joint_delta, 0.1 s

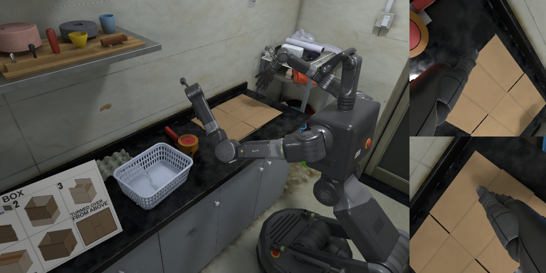R joints 90 43 -56 84 77 -86 122, 643 -200 220, 27 79 -55, 35 -61 -71, 28, tips 56 104 75, 26 141 100, 4 153 102, -18 145 97, -40 121 88. L joints 74 26 -19 70 70 -99 105, 656 181 226, 11 -96 -26, -36 -28 89, 28, tips 55 -104 75, 26 -140 101, 4 -153 102, -18 -145 98, -40 -121 88. Torso joints 180. Base. Camera -244 1065 934, 58 -56 -60, -68 -73 2

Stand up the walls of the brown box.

R496496492469494497477500t500499501i501502497m500500500r500500500l499502497 L496499498489498504491501t500500500i501497496m500500500r500500501l499498497 B500500500
